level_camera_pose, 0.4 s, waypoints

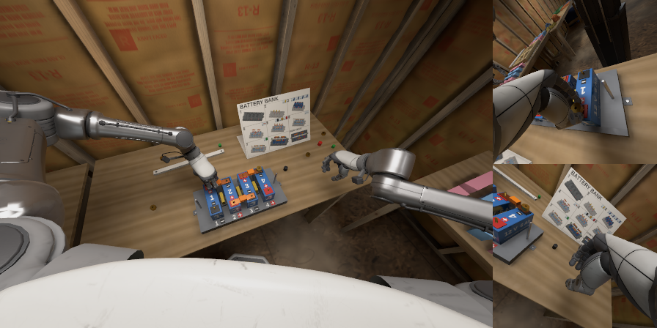R 339 568 347, 0 100 0, -36 0 93, 28, tips 15 29 134, 26 73 135, 7 73 135, -11 43 71. L -168 637 335, 0 100 0, -76 0 65, 18, tips 16 -33 134, 26 -67 135, 7 -68 135, -11 -44 71. Base. Head 5 55. Camera 761, 0 82 57, 100 0 0
R585642337500600500464500593028t500500500i500500500m500500500r500500500 L458659334500600500424500565018t500500500i500500500m500500500r500500500 B500500500 E500500

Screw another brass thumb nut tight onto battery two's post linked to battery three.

R585642337500600501465499594028t500499499i500501499 L458659334500600500464500593000t502475491i498511496m499513494r500500496 E501500
